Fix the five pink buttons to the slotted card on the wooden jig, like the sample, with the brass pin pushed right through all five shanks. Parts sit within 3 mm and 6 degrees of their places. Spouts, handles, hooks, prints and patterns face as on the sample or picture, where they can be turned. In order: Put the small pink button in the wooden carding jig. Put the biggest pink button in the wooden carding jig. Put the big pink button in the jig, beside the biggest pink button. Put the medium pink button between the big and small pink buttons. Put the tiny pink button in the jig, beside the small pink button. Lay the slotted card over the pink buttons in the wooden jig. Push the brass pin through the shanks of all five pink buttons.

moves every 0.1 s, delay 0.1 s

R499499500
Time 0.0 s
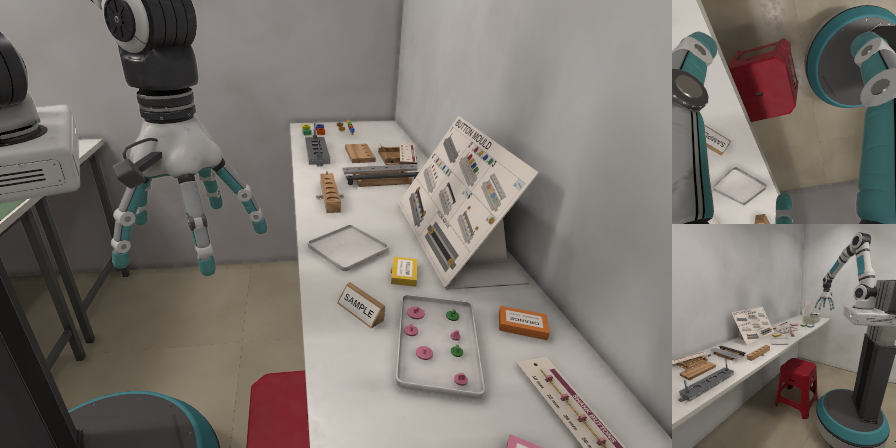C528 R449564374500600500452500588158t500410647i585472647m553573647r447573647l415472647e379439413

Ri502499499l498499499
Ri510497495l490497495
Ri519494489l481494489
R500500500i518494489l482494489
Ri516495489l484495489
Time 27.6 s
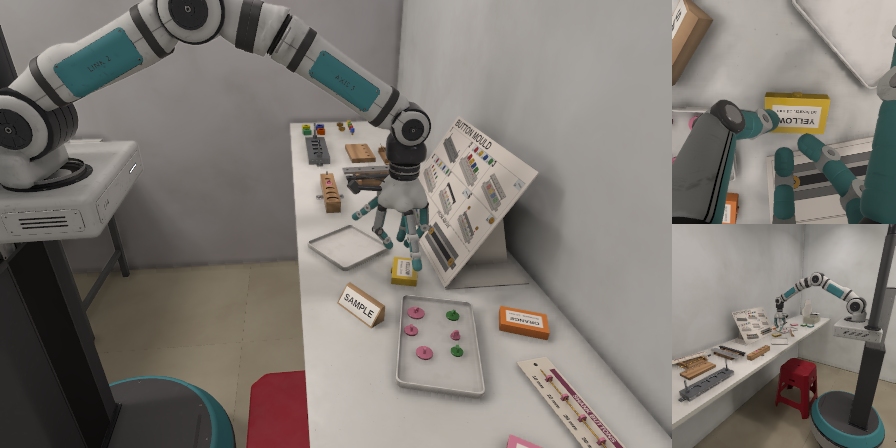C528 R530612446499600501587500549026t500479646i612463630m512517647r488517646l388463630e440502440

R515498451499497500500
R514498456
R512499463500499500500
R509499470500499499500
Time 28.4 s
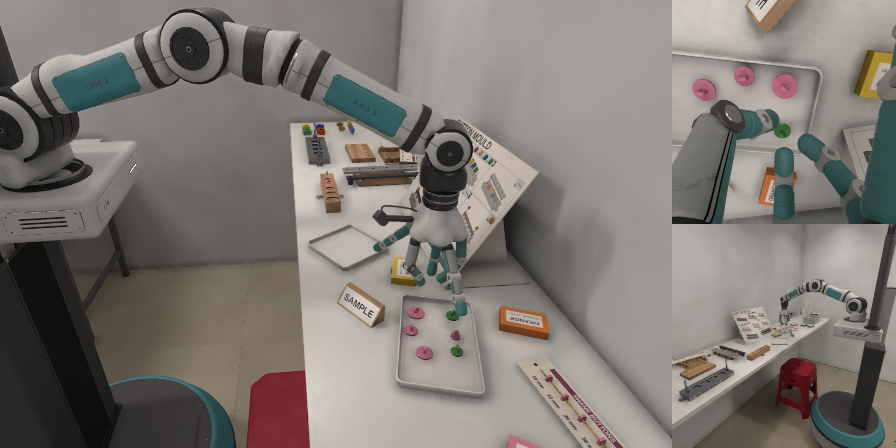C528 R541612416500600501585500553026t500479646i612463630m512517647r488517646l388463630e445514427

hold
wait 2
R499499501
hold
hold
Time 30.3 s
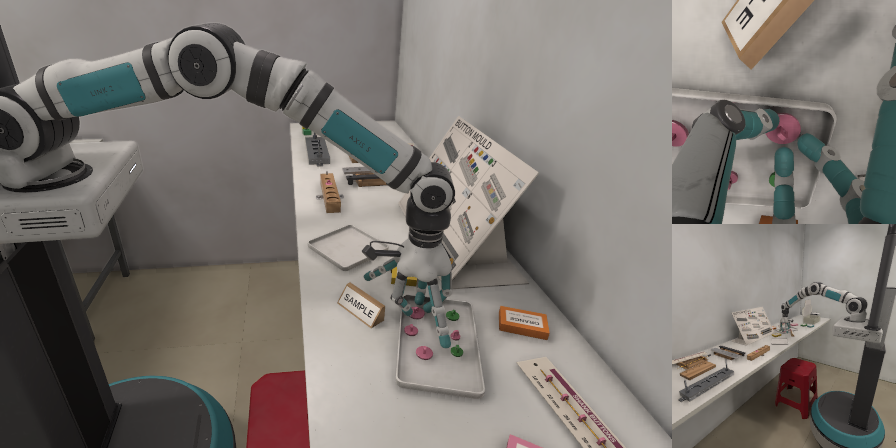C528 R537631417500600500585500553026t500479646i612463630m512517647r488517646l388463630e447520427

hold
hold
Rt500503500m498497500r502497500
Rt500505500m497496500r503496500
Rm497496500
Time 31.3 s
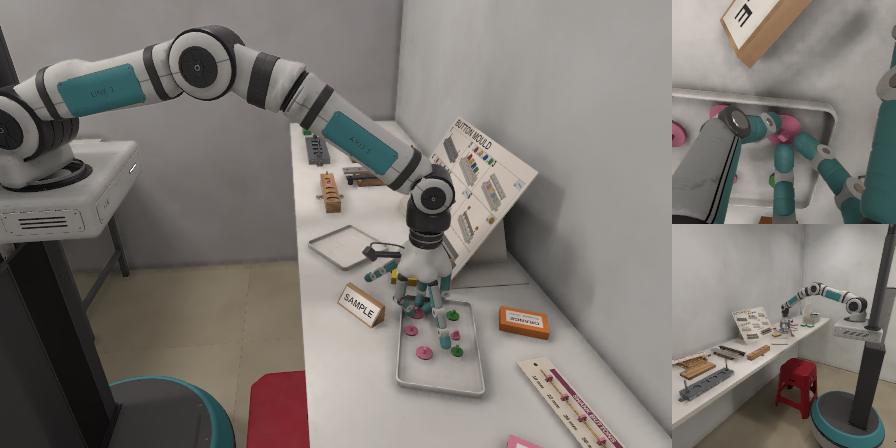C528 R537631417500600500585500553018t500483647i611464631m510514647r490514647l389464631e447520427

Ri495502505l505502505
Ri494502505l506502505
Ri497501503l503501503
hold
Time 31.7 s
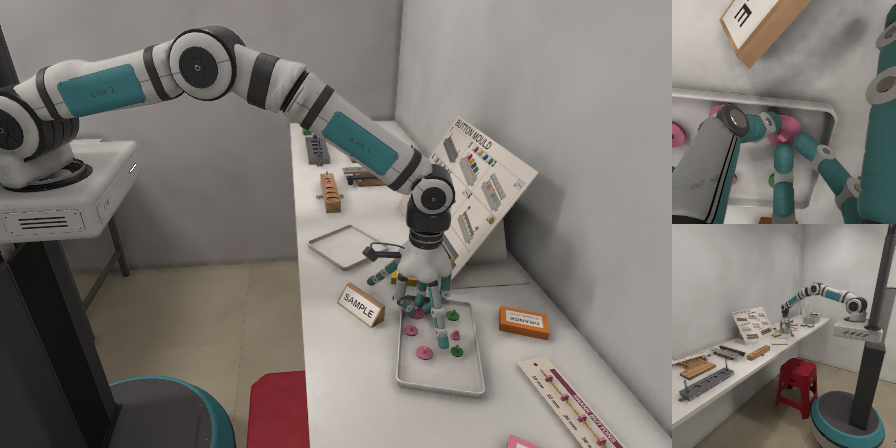C528 R537631417500600500585500553018t500483647i603466637m510514647r490514647l397466637e447520427

R498498499
R499494499
R499490500i499500500l501500500
R499489500
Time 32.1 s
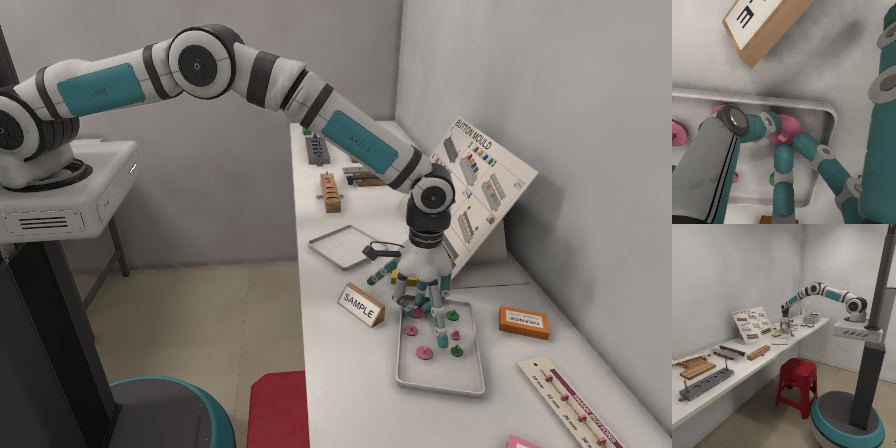C528 R537630417500600500585500553018t500483647i605466636m510514647r490514647l395466636e447519427

R499487501i498501502l502501502
R498484503500501500500i495502503l505502503
R496479509500502500500i496501503l504501503
R493476517500502500500i501500499l499500499
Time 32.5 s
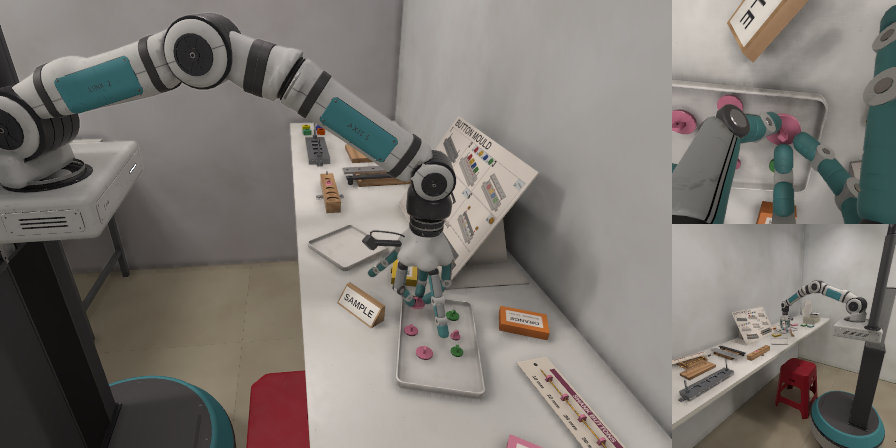C528 R536623419500600500585500552018t500483647i599468641m510514647r489514647l401468641e445513428

R489477528500503500500
R485480538500505500500
R482485545500506501500
R481490549500506501500
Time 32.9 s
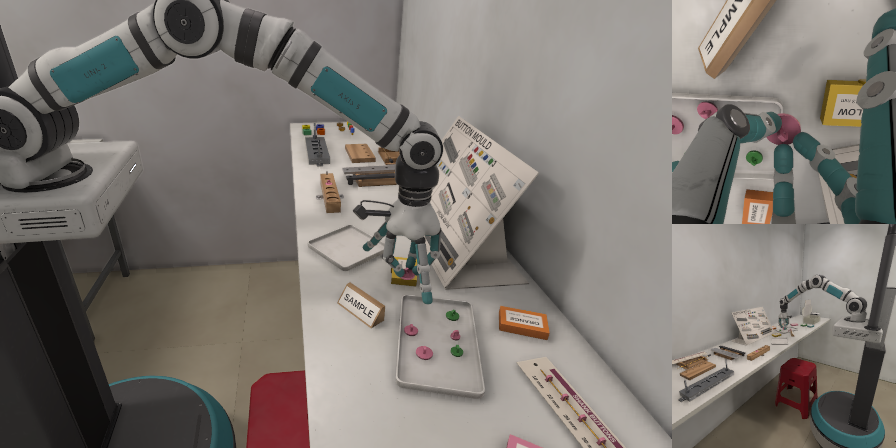C528 R532615431500600500588499547018t500483647i600468640m510514647r489514647l400468640e442505433

R481494550500507500500
R481496550500508500500
R481497549501508500500
R481498549501508500500
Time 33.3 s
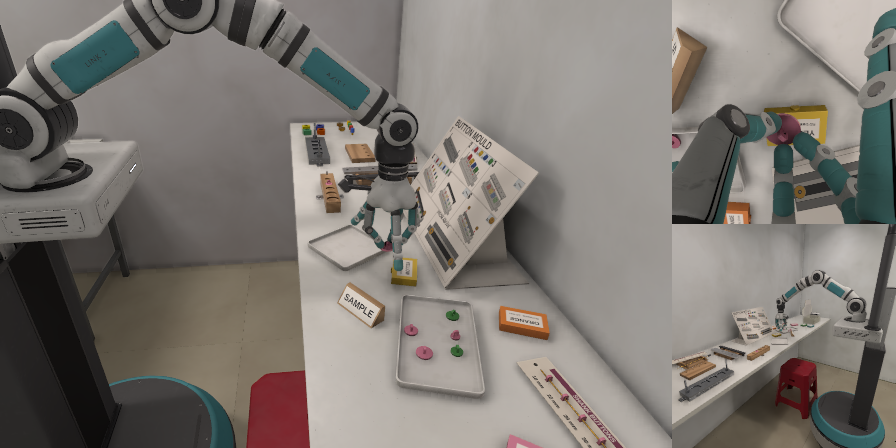C528 R524613453500600500593500538018t500483647i600468640m510514647r489514647l400468640e437498443

R481498549500508500500
R481497550500509500500
R481497550501509500500
R481497549501508500500
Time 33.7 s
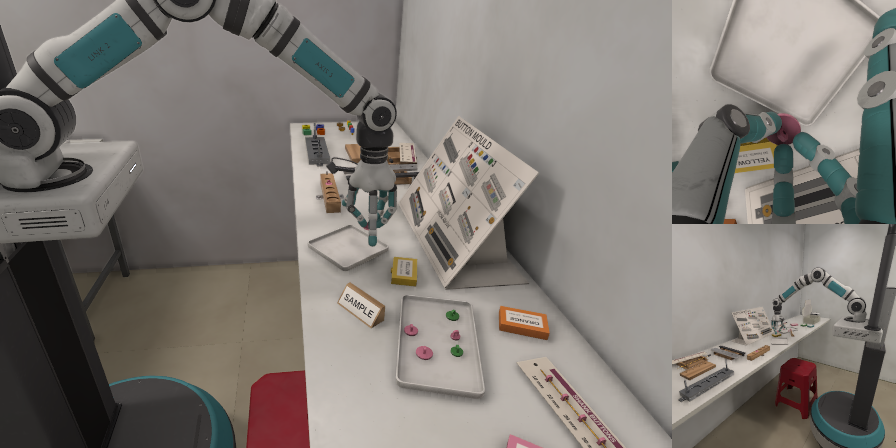C528 R516613475500600500597500525018t500483647i600468640m510514647r490514647l400468640e433494453

R481497548500508501500
R480497549500508501500
R481498549501508500500
R481497549501507500500
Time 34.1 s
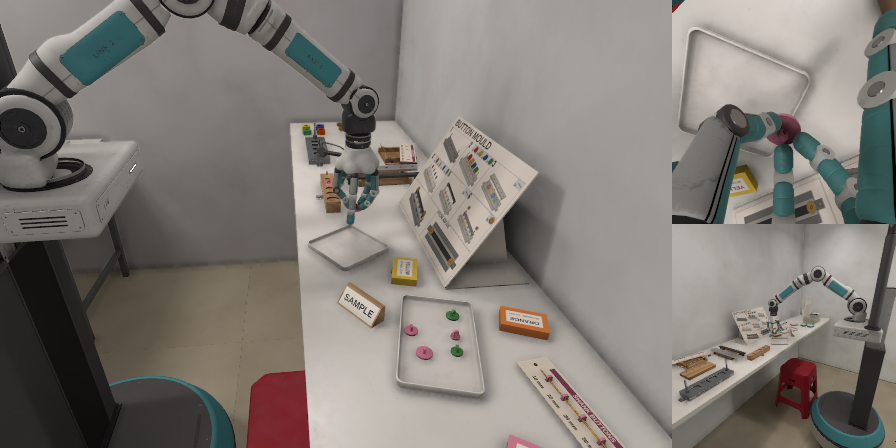C528 R508612497500600499599500513018t500483647i600468640m510514647r490514647l400468640e430493463

R481498549501506500500
R481498549500505500500
R482499545500505500500
R484501541501504500500
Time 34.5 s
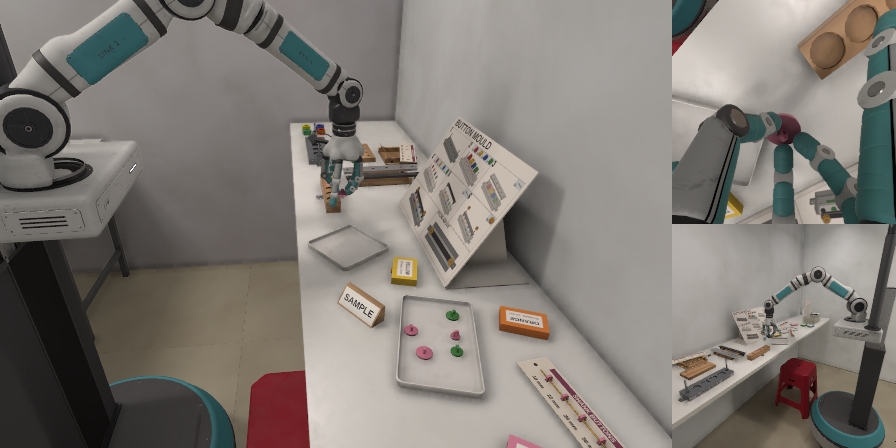C528 R500611518500600499600500504018t500483647i600468640m510514647r490514647l400468640e426495473

R486504533501503500500
R490506525
R494506515
R497503505
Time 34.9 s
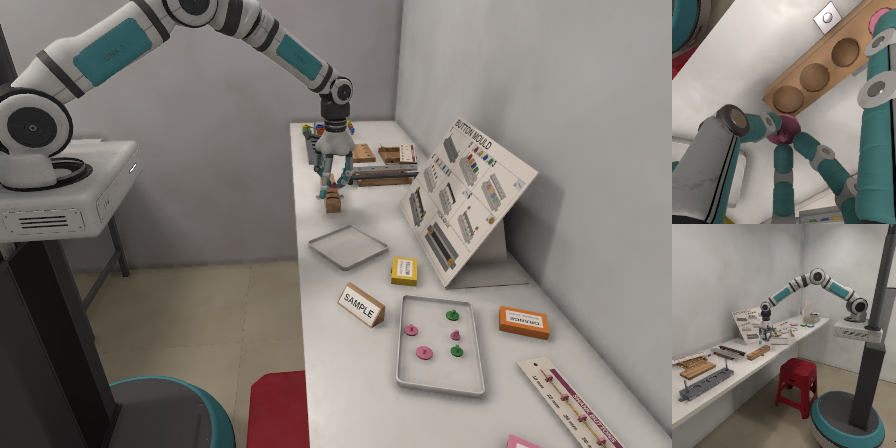C528 R495614532500600500600500501018t500483647i600468640m510514647r490514647l400468640e424498480

hold
hold
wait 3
R499498498
hold
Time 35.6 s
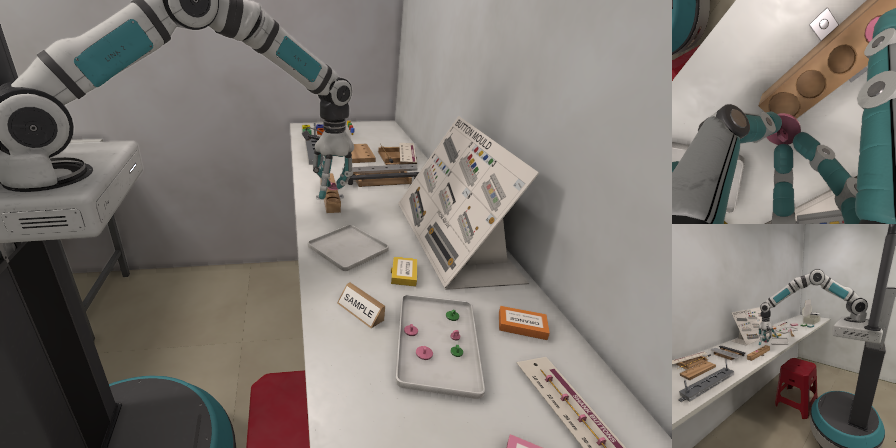C528 R495614533500600500600500501018t500483647i600468640m510514647r490514647l400468640e424499481

hold
hold
R498508501
R497516503
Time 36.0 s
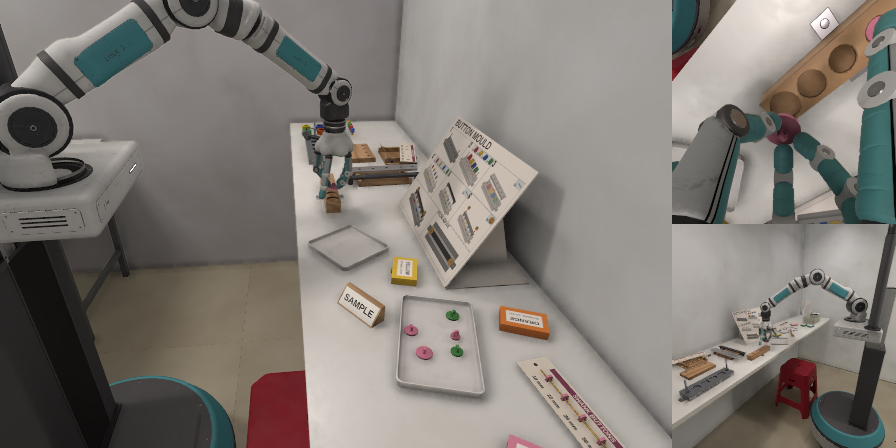C528 R495615533500600500600500501018t500483647i600468640m510514647r490514647l400468640e424499481

R497518502
R498515500
R499512499
R499509499
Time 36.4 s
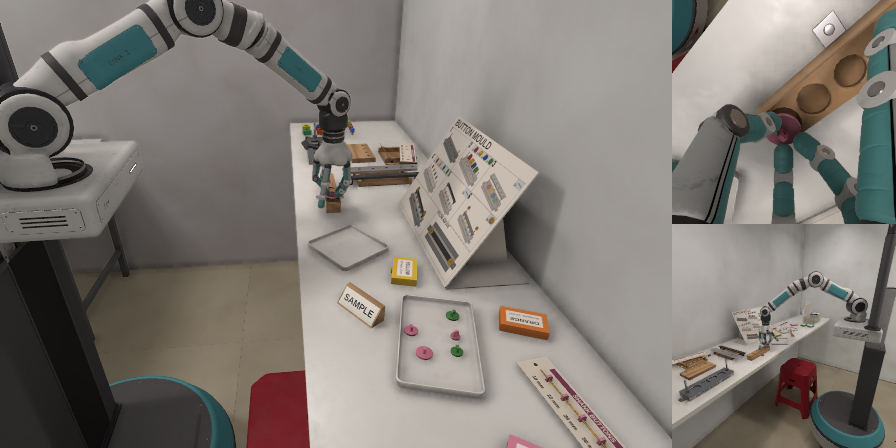C528 R494623533500600500600500501018t500483647i600468640m510514647r490514647l400468640e426503483

R499504499
hold
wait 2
Rt500504498i503499498m498497498r502497498l497499498
Rt500501499i507498495m500500499r501499499l493498495
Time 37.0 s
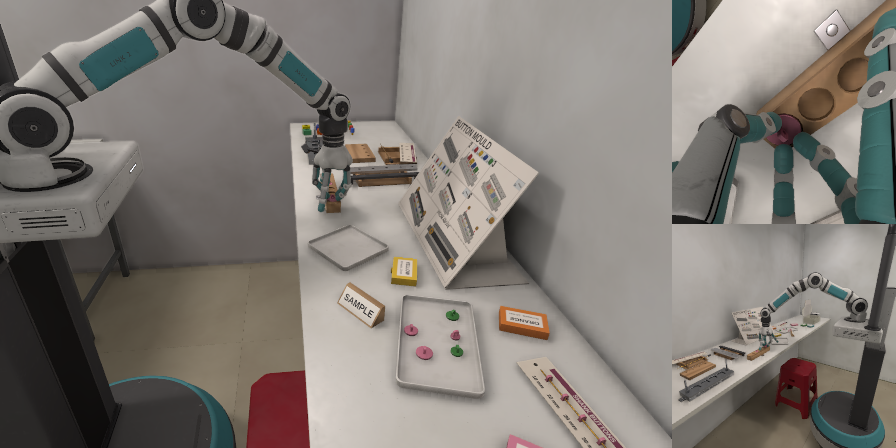C528 R494624533500600500600500501018t500483647i600468640m510514647r490514647l400468640e426504483

Rt500498500i511496490m502502500r499502500
Rt500496500i509497492m502503500r498503500l490497491
hold
R500499499t500498500i506498495l493497494
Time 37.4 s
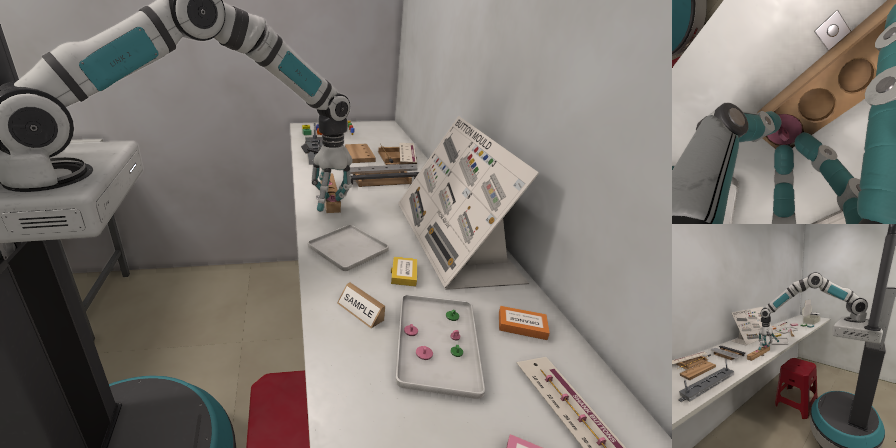C528 R494624533500600500600500501022t500481646i607466635m511515647r489515647l394466635e426504483

Rl493497494
Ri505498495l496498496
R499496499
R499490499i503499497l499500499
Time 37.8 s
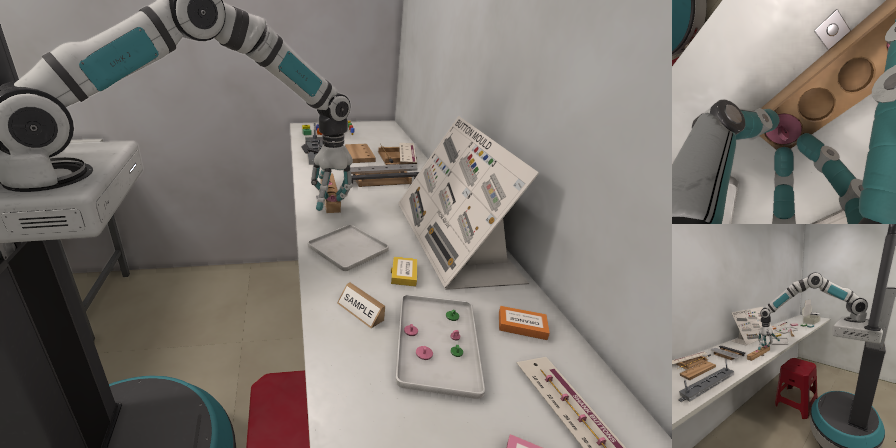C528 R494624533500600500600500501026t500479646i610464632m512516647r488517647l388463630e426504483

R500485496i504499496
R502483492
R504484483i503499497
R507486473
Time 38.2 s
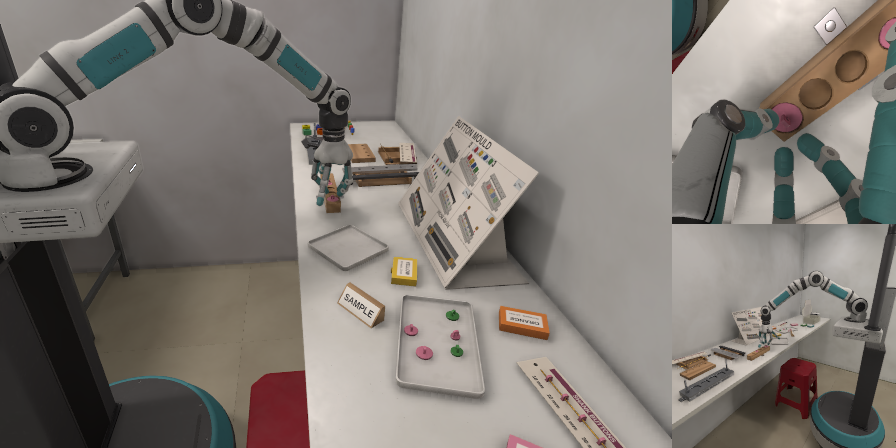C528 R495619531500600500600500501026t500479646i611464631m512517647r488517647l389464631e425500480

R510489462
R513492454500501500500
R514495449
R515497447500501500500
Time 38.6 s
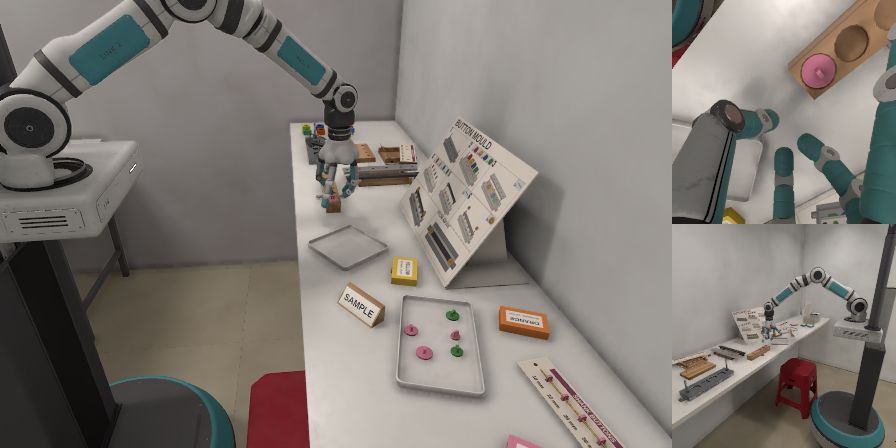C528 R499615517500600500600500500026t500479646i611464631m512517647r488517647l389464631e426495474

R515498447
R515498447499501500500
R514499447499501500500
R515499448500502500500
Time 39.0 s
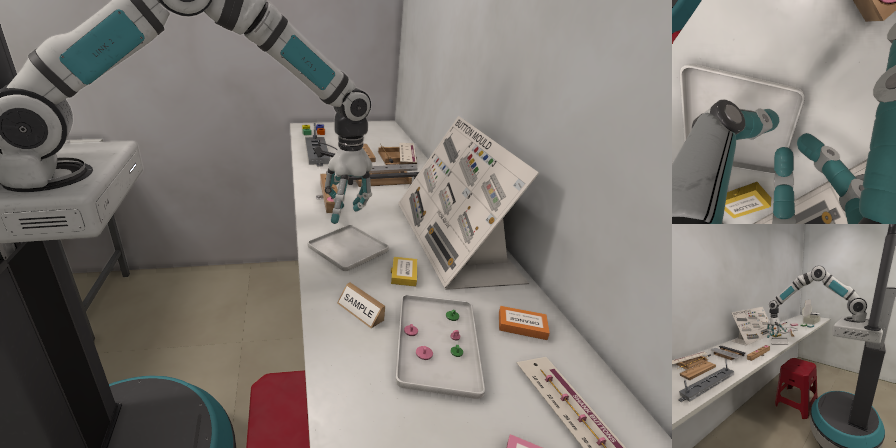C528 R506614495500600500600500499026t500479646i611464631m512517647r488517647l389464631e429492463

R515499448
R515499447
R515499447499501500500
R515499447499502499500
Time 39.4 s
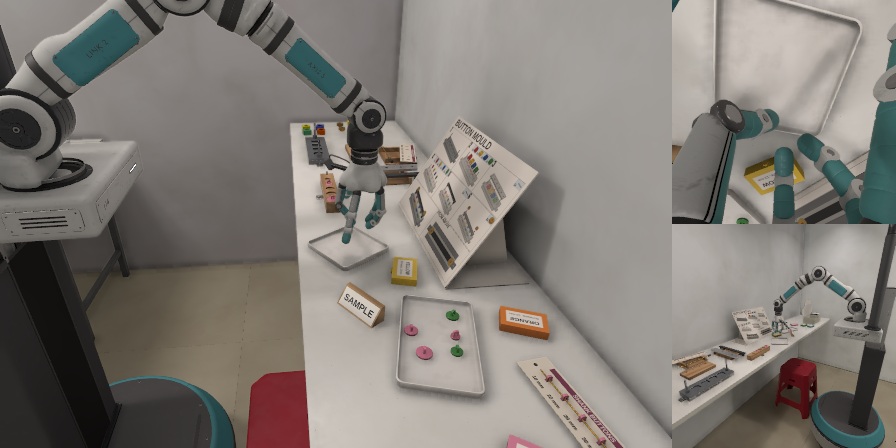C528 R512614472499600501600501497026t500479646i611464631m512517647r488517647l389464631e432492453

R515499448
R514499447500501500500
R515500447500502500500
R515500447
